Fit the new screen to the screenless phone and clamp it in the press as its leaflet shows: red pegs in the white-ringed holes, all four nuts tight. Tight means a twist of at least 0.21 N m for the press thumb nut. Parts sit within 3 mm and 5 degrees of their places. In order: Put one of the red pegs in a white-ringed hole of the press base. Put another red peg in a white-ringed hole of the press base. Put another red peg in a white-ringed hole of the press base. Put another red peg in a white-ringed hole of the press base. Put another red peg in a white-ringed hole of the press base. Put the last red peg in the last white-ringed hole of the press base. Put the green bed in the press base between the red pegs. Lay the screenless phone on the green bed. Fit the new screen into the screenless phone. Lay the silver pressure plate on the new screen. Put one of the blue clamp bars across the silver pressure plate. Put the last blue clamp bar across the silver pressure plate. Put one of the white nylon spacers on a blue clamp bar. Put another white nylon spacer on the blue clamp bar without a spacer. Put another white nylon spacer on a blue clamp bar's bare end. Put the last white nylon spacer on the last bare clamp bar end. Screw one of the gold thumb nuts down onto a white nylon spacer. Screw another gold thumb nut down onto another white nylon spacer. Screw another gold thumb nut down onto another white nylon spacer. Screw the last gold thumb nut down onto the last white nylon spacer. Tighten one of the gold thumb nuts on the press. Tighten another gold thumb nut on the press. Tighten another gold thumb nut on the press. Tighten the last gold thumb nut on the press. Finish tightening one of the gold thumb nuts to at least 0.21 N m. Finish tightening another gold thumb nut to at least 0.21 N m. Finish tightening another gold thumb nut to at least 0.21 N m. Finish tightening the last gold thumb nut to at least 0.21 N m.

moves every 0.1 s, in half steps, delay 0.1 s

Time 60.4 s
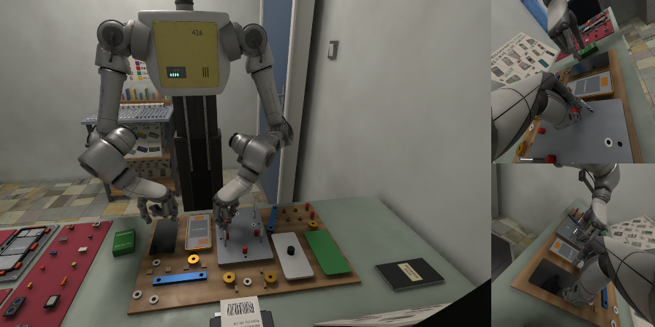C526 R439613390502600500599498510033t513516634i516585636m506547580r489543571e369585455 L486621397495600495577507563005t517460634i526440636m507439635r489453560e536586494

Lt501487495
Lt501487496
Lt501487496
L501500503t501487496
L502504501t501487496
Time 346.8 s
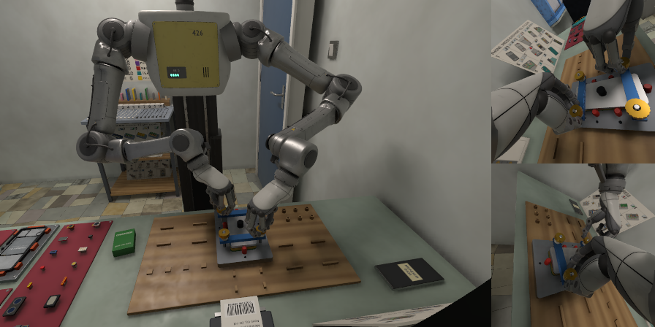C526 R482614403500600500586500449020t516532634i526569635m506569635r489544569e376578438 L512614381500600500579500561021t515469634i526431635m507431634r489457569e581536463

R499496502500532500500t503530489i497485495r500500497e522518528 L499496502500530500500t502476492i498512496m500508497r500500497
R499496502498534499500t503530489r500500497 L497498501500532500500t502474491i498514496m500510496r500500497
R499498502498534499500t503530488r500500497 L497498501500534500500t502472489i497516494m500512495r500499497
R499498502500534500500t503530488m500486494r500501497 L496496502500534500500t502472489r500499497
R499498502500536500500t502530488r500501497 L496496502501534498500t502472489r500499497
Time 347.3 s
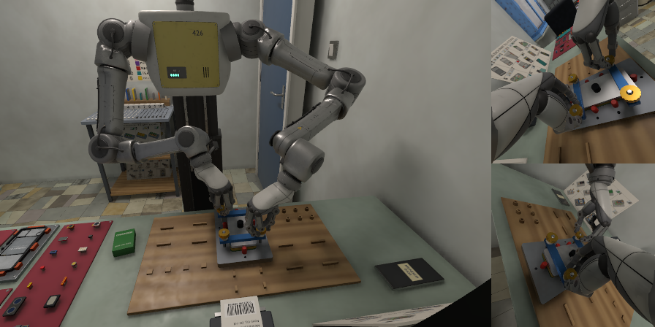C526 R482614404500600500570500429019t516532634i526568635m506568635r489544565e381582446 L513614381500600500592500538020t516467634i526431635m506432634r489456564e580530456

R499498502498536499500t502530488r500501497 L496496502501534498500t502472489
R499496502497534501500t502530488r500501498 L496496502500534500500t502472489r500499498
R499498502499534502500t502530488 L496496502500534500500t502472489
R499498502500524500500t502530488r500501499 L496496502502524501500t502472489r500498499
R499496502498512499500t502527491i498488496m499488495 Lt501476491i499515495m500509496
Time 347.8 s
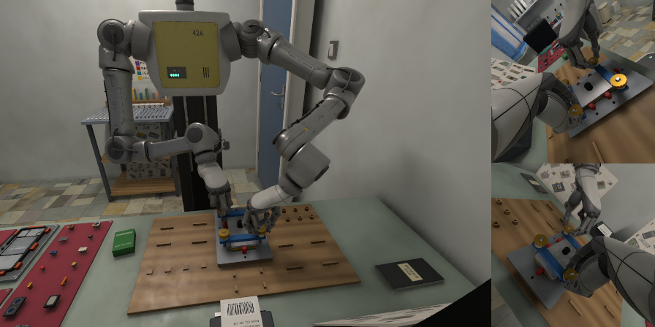C526 R482614404500600500546500411020t515532634i526568635m507568635r489546561e390586455 L513614381500600499600500509020t516467634i525430635m506432634r489455561e577529450

R497498501497510501500t501512497i499495499m499494498e508498498 L495496504501508498500t500490497i500506498m500504498r499500500
R497498501500512500500t500501500i500501500m500499500r500499501 L495496504501512498500t500501500i499500500m500499500r500501501
R497498501500512500500t500500499i500502500m501500500 L497498505500512500500i499499500
R497498501500510500500t500500499m500500499 L497498505500510500500m500498500
R497498501500506500500i500501500m500501500 L498498503t500499500i500499500m500498500
